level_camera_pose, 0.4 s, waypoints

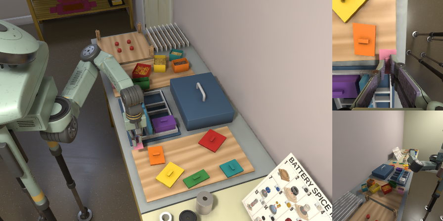R -128 993 830, 0 100 0, -97 0 -26, 10. Base. Camera 1082, 0 70 71, 100 1 0
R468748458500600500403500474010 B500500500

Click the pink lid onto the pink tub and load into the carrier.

R458742486500600500425500434000
